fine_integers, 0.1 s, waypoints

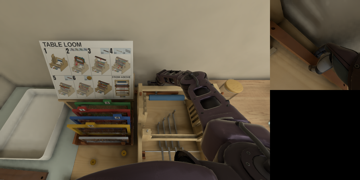R 550 -240 780, -38 7 -92, 91 -16 -39, 25, tips 13 20 104, 20 57 105, 6 58 105, -8 33 51, -17 33 46. Base. Head -10 56. Camera 122 -15 1487, 55 -9 -83, -17 -99 0
54972,-23978,77970,-21536,-18075,3635,2475,1279,2026,10393,1984,5746,10491,576,5775,10474,-814,3346,5133,-1745,3302,4643,0,0,0,-1724,9750

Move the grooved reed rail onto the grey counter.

54960,-23997,78338,-21550,-18093,3630,1064,1371,3585,10003,1876,4818,10225,531,4932,10183,-813,3344,4917,-1739,3297,4578,85,56,1,-1704,9708
